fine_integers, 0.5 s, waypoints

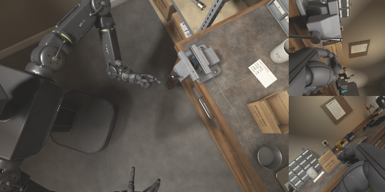R 529 -80 183, 13 99 -8, 99 -12 10, 81, tips 13 -10 103, 18 89 104, 3 90 105, -11 90 102, -24 88 86. L 439 255 95, 59 -62 51, -79 -57 22, 0, tips 28 -66 80, 24 -92 102, 4 -33 54, -8 -32 50, -19 -32 46. Camera 478 67 936, -5 17 -98, 95 30 0
52928,-8016,18258,-13270,-12843,-13320,8060,1252,-1034,10329,1776,8898,10428,330,8962,10528,-1055,8989,10218,-2363,8785,8576,43895,25494,9472,11854,-3346,18521,0,2783,-6587,7970,2420,-9212,10206,429,-3335,5398,-847,-3172,4961,-1850,-3190,4613

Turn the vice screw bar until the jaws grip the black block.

52931,-8045,18254,-13249,-12844,-13336,8060,1252,-1034,10329,1776,8898,10428,330,8961,10529,-1056,8989,10218,-2363,8785,8576,46091,23034,1960,13370,2958,22702,0,2784,-6577,7977,2412,-9240,10217,431,-3336,5388,-834,-3097,4988,-1830,-3193,4601
